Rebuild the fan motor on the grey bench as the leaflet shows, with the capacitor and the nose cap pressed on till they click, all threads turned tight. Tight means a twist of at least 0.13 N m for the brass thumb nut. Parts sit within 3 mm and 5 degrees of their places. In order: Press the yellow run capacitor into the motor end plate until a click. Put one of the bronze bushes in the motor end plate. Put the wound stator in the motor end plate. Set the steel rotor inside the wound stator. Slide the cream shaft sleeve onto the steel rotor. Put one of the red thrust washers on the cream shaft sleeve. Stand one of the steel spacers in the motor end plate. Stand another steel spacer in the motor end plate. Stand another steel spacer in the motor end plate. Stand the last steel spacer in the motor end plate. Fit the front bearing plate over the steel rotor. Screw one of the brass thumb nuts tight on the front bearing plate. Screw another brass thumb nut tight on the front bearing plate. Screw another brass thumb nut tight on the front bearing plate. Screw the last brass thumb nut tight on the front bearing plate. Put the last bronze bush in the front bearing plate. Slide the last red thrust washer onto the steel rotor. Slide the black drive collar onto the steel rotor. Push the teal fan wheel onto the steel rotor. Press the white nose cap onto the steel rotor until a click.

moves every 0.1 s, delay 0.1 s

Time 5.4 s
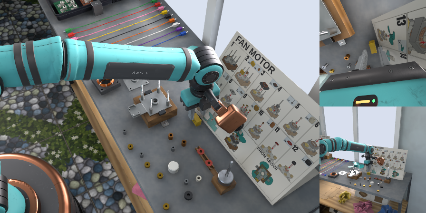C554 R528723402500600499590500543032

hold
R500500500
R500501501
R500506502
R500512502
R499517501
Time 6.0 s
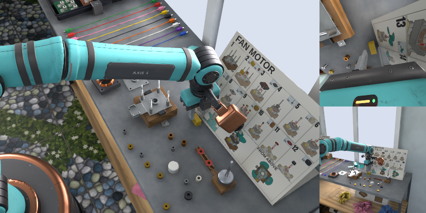C554 R528723402500600499590500543032

R500519501
R499515500
R499510500
R499508500500500501469
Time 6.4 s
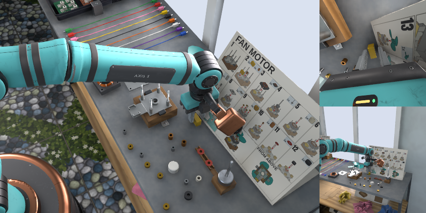C554 R528728403501600500590500543031

hold
R500503500
hold
hold
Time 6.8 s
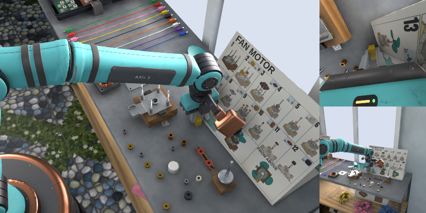C554 R528730403500600499590500543017

hold
R499500500
R499497500
R496486500
R492473500
R483456500
R475445501500499499500
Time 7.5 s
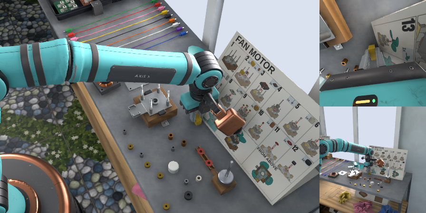C554 R527725403500600500590501543017

R468439502
R463437502500498500500
R460440501
R456445501500498501500
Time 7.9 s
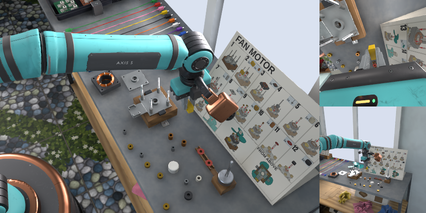C554 R518709403501600499590500544017

R450454502
R443463503500498500500
R438476503500498500500
R437488503500497500500
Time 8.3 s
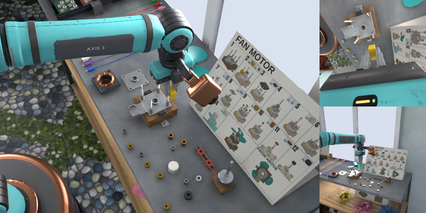C554 R503693404500600499589500545017

R443507502
R452523501501498501500
R464541501
R474552501
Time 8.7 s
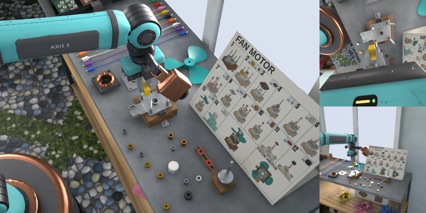C554 R484693405501600499588500548017

R482553501
R487547500
R492532500
R495518499
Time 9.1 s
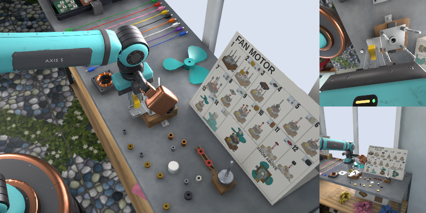C554 R477710405500600500588500548017

R497508500
hold
R499501500
hold
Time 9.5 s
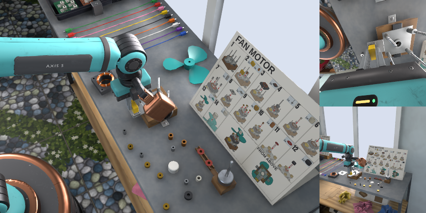C554 R476715405500600500588500548017

hold
hold
R499501499
R499503499
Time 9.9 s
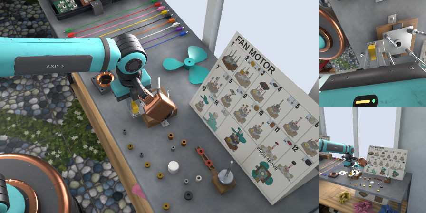C554 R476715405500600500588500548017

R499506499
R499506499
R499505499
hold
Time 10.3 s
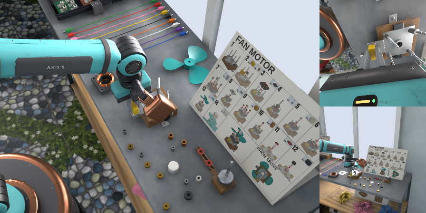C554 R476717405500600500588500548017

hold
R499504500
R499506500
R499509500
R499509500
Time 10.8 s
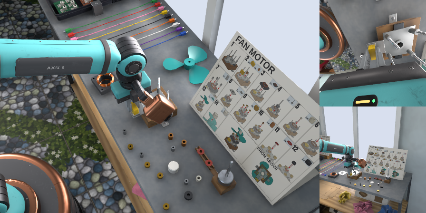C554 R476717405500600500588500548017

R499509500
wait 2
R499503499
R499501499
R499498499
R499496500
hold
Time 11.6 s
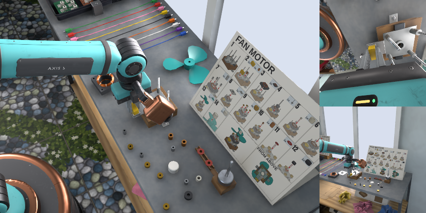C554 R476718405500600500588500548017

hold
hold
R499496499500500500510
R499496499500500500508
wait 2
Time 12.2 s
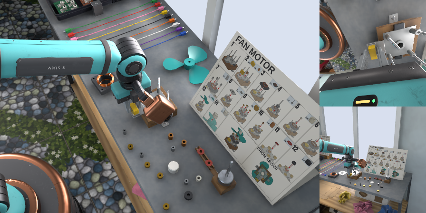C554 R476717405500600500588500548026

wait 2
R499497500
R500494500
R501483499
R503471498500501500500
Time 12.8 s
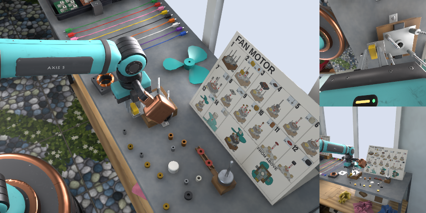C554 R476717405500600500588500548025

R505457496500502500500
R509448494500504500500
R515449490500507500500
R522459485500510500505
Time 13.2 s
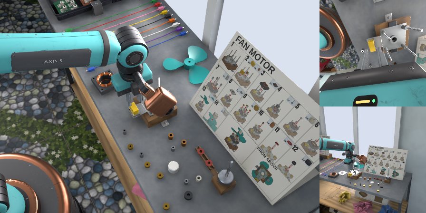C554 R478704404500600500589500546025

R530480480500514500500
R537501476500516500500
R542521473500518500500
R544532472500519500500
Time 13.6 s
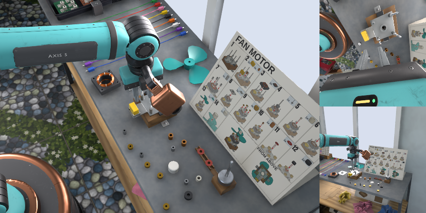C554 R487697399500600500594500534030

R544540472499520500500
R544542472499520499500
R543543473499519499500
R541542473500518499500
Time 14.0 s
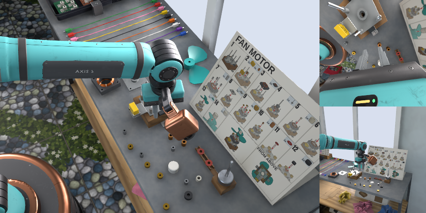C554 R501708390499600500599501513030

R536537477500516499500
R529530481500513499500
R519519487499509499500
R511511492
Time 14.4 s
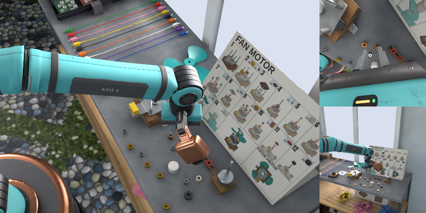C554 R515722382500600500600500492030

R504504497500502500500
R501501499
hold
hold
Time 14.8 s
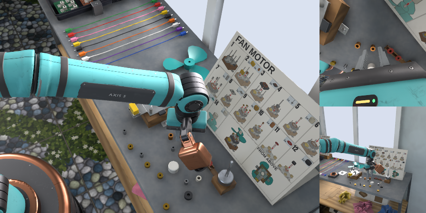C554 R517724380500600500599500490030

R500501500
R500503500
R499509500
R499514500
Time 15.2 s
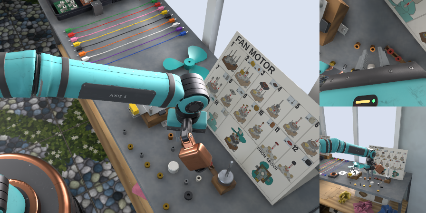C554 R517726380500600500599500490030

R499514500
R499510500
hold
hold
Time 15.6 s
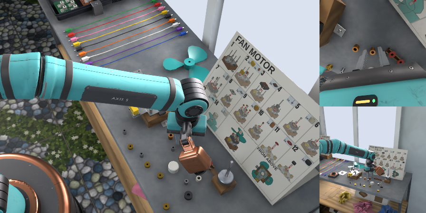C554 R517730380500600500599500490030

hold
R499499500500500500470
hold
hold
hold
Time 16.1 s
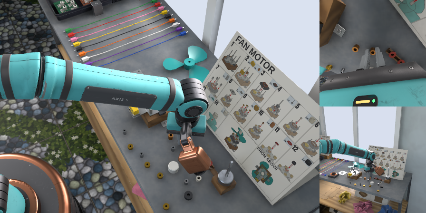C554 R517730380500600500599500490015

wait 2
R500497500
R499493500
R497484503
R494474507
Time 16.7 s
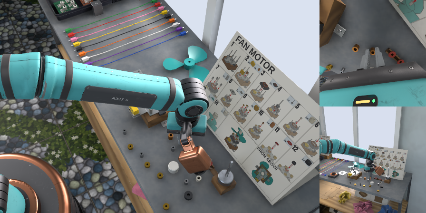C554 R517729380500600500599500490015

R488463515
R483456523
R477453532
R474452538
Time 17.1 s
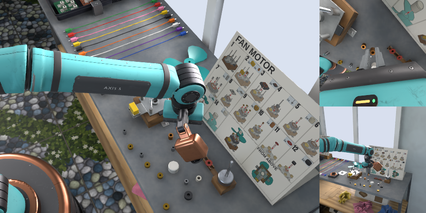C554 R513718385500600500599500490015

R471453541500500500500
R471454542
R471457541
R472463540
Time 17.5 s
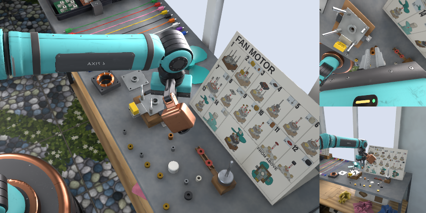C554 R504703398500600499599499489015

R475479535
R479498530
R484523522
R488541516
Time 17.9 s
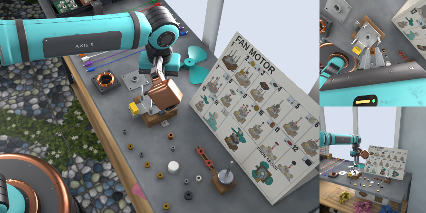C554 R497697410500600499599500489015

R491547511
R493543508
R495529505
R497517502
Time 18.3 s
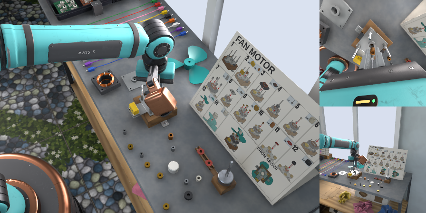C554 R494711414500600500599500490015

R498507500
R499503500
hold
hold
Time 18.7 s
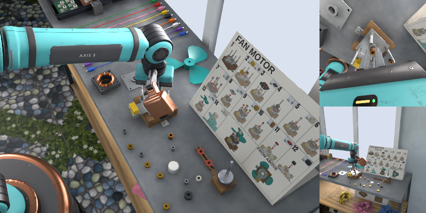C554 R494715414500600500599500490015

hold
R499499499
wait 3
R499501499
R499502499
R499504499
R500504500
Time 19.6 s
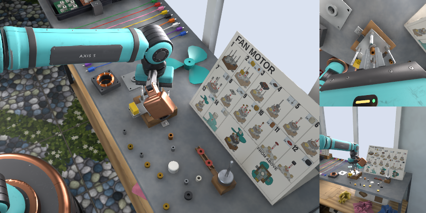C554 R493715414500600500599500490015

R500503500
hold
hold
hold
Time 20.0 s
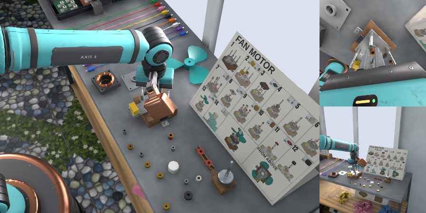C554 R494717414500600500599500490015

R499500499
R499502499
R499503499
R499503499
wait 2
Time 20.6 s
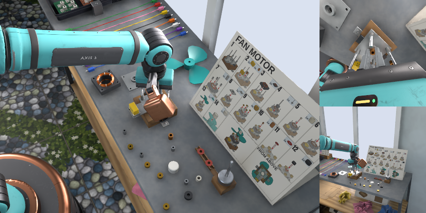C554 R494718414500600500599500490015

hold
R499499500
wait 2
R500499500500500500510
R500499499500500500508
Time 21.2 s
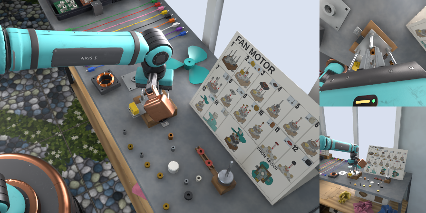C554 R493718414500600500599500490015

hold
R499499499
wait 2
R499496500
R499492500
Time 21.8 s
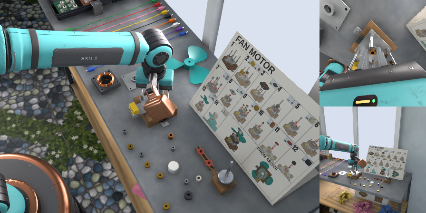C554 R494719414500600500599500490023

R498481500500498500500
R497469501500497500500
R496453502500494500500
R494443503500492500500
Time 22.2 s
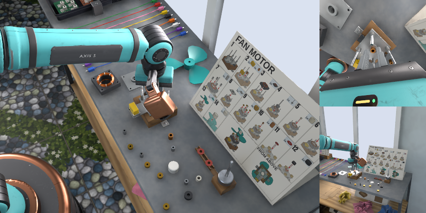C554 R493714414500600500600500491023

R490443505500487500500
R485453507500480500540
R478474512500470500540
R472494516500460500540
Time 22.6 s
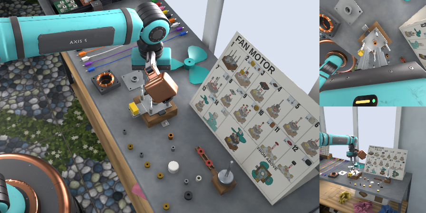C554 R491697416500600499600500504028

R466511520500452500540
R463519521500448500527
R461524522501445500500
R461525522501445500500
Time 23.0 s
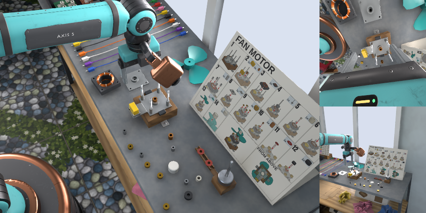C554 R481697422500600499586500551096

R461526522501445500500
R461526523500445500500
R461527523500444500500
R461526523500444501500
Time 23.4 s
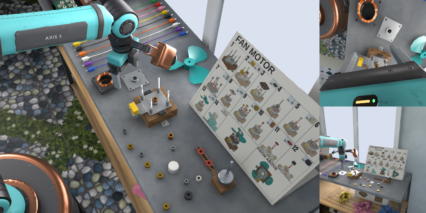C554 R469706429501600499540500592096

R461525522501445501500
R463525521501447501500
R467522518501454500500
R473518515501462500500
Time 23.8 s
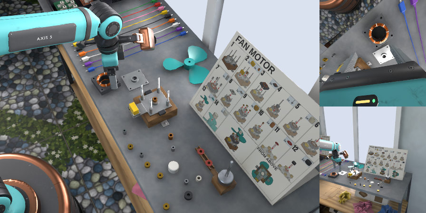C554 R456715437500600499479501598096

R481512510501475500500
R489506506501485501500
R495502502
hold
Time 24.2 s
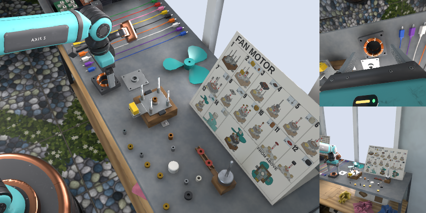C554 R449720441500600500446501584096

R499499500500499500500
hold
hold
hold
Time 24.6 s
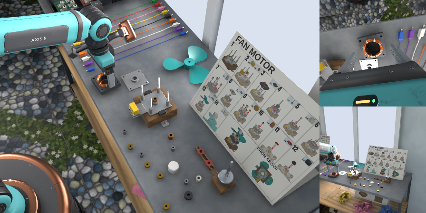C554 R449720442500600500444500583096

R499500499
R499502499
R499509499
R500516499
R500522499
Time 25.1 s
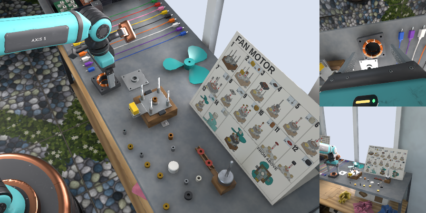C554 R449721442500600500444500583096

R499523499
R499518499
R499510499
hold
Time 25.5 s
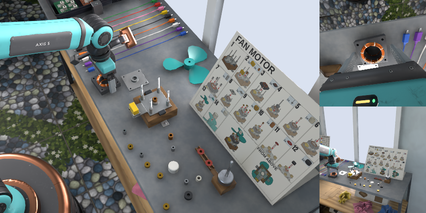C554 R449729442500600499444500583096

R499500499
hold
R499499499500500500460
R500499499500500500460
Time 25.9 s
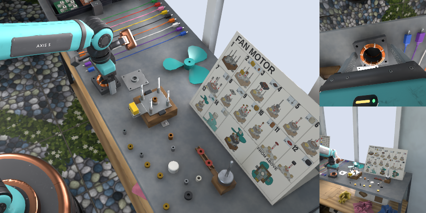C554 R449730442500600500444500583096

R500499499500500500460
R500499499500500500490
R500499499500500500490
R500499499500501500490
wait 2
R499499499
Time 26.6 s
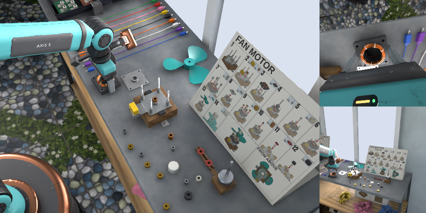C554 R449730442500600500444500583078

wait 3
R499497499
R500493499
R503483497
R508470494
R517456488
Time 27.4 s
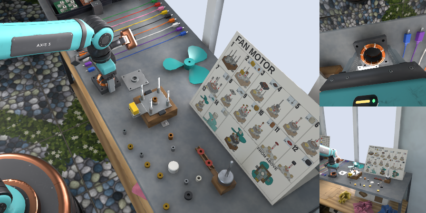C554 R450727441500600499444500583078

R526446482501501500500
R535443477500502500500
R541444474500503500500
R545447471
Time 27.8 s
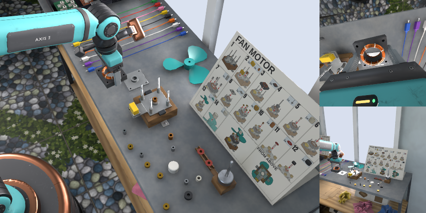C554 R460710435500600500446500584078

R548450470500503499500
R551456468
R553465466500503499500
R554480465500503500500
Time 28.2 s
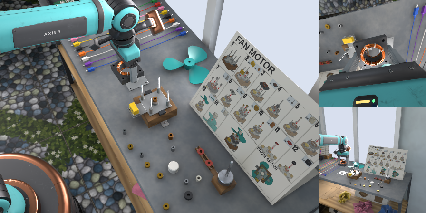C554 R473697426500600500448500585078

R552494466499503500500
R544507472
R532514479499502499500
R519514487500501499500
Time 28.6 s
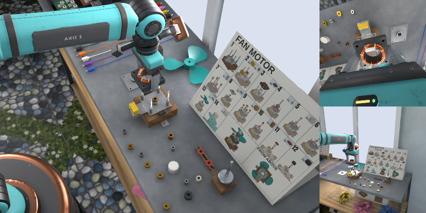C554 R490696416499600500450500587078

R509510493
hold
R501500499
hold
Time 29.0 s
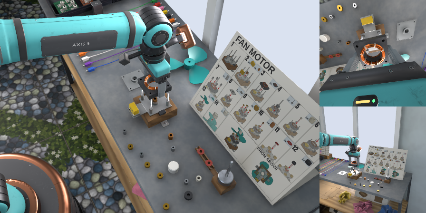C554 R493700414500600500451500587078

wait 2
R499498499
R499500499
R499502499
R499503499
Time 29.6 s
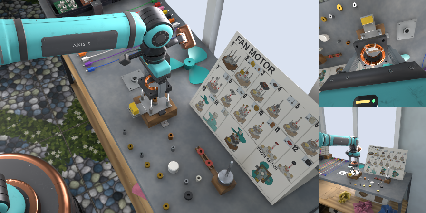C554 R493701414500600500451500587078

hold
hold
hold
hold
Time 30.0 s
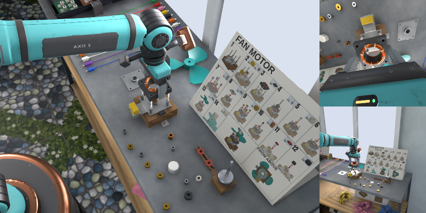C554 R493702414500600500451500587078

R499501500
R499506500
R499515500
R499521499
R500524499
